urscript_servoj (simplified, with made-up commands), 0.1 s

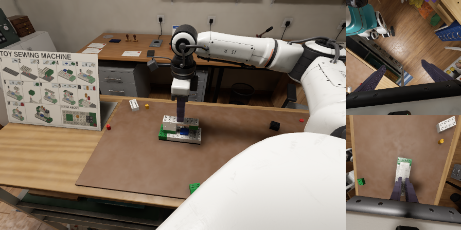R joints 79 71 -76 109 -92 95 -1, 418 -362 975, 1 -1 -100, 62 -78 1, 13. L joints 2 132 25 95 137 -106 21, 328 378 1275, 0 0 -100, 0 100 0, 128. Torso joints 398. Base. Head -43 43. Camera 127 -54 1373, 54 -50 -68, -68 -73 0
right: servoj([1.3858, 1.2379, -1.3220, 1.8993, -1.6123, 1.6547, -0.0217])
right: rq_move(230)
left: servoj([0.0308, 2.3069, 0.4293, 1.6602, 2.3840, -1.8492, 0.3666])
left: rq_move(0)
set_torso([0.398])
set_base([0.000, 0.000, 0.0000])
set_head([-0.7483, 0.7516])

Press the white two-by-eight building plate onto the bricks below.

right: servoj([1.3596, 1.2357, -1.3413, 1.8936, -1.6288, 1.6212, -0.0249])
left: servoj([0.0174, 2.3185, 0.4350, 1.6487, 2.3890, -1.8480, 0.3642])
set_torso([0.396])
set_base([0.000, 0.000, 0.0002])
